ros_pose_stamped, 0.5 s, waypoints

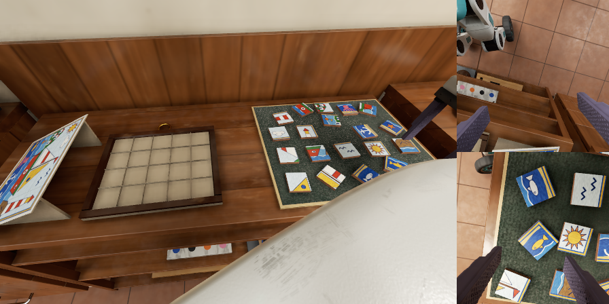R 168 -618 97, 0 1 -100, 92 -39 0, 90. L 279 359 284, 0 0 -100, 0 100 0, 128. Base. Head -30 50. Camera 137 -39 465, 56 -32 -77, -50 -87 0
right_pose: {position: {x: 0.1682, y: -0.6179, z: 0.0969}, orientation: {x: -0.833, y: -0.553, z: -0.004, w: 0.001}}
right_gripper: {position: 0.0904}
left_pose: {position: {x: 0.2792, y: 0.3591, z: 0.2835}, orientation: {x: -0.001, y: 1.000, z: -0.001, w: 0.000}}
left_gripper: {position: 0.1280}
base: {forward: 0.0000, left: 0.0000, turn_left: 0.000}
head: {pan: -0.522, tilt: 0.872}

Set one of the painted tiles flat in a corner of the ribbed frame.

right_pose: {position: {x: 0.1635, y: -0.6233, z: 0.0949}, orientation: {x: -0.831, y: -0.557, z: -0.001, w: -0.001}}
left_pose: {position: {x: 0.2795, y: 0.3593, z: 0.2836}, orientation: {x: -0.001, y: 1.000, z: -0.001, w: 0.000}}
head: {pan: -0.519, tilt: 0.870}
